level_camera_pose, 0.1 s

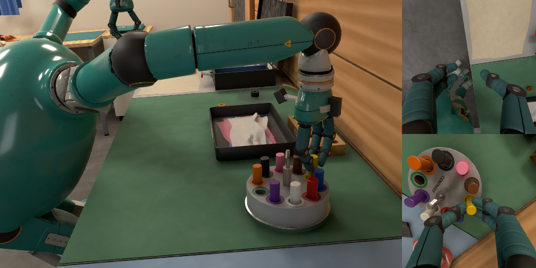R 188 341 618, 2 100 3, 69 -4 73, 8, tips 0 -12 146, 12 13 147, -12 13 146. L -303 201 1451, 0 100 1, 99 0 -17, 42, tips 0 30 146, 12 -29 147, -12 -29 146. Base. Camera 433, -3 40 92, 100 7 0
R547585404502600503569496573008t500500500i500500500m500500500 L424550613500600501599500483042t500500500i500500500m500500500 B500500500

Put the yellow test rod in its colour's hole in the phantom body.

R547586404502600503569496573000t500510496i500490496m500492497
